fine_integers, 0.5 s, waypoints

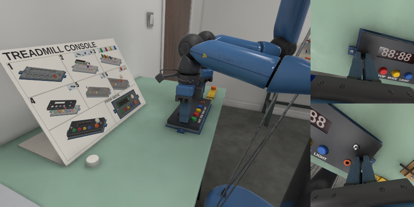R 348 -69 41, 0 0 -100, 71 -70 0, 9. L 348 151 40, 0 0 -100, 5 -100 0, 10. Base. Camera 223 675 328, 37 -83 -41, -91 -41 2
34765,-6854,4093,-29001,-12069,-3,866,34764,15147,4015,-31398,-794,14,1004,0,0,0

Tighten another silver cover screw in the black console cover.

34791,-6864,4025,-18865,-25122,14,2366,34782,15153,3958,-26685,-16582,22,1464,-6,-3,0
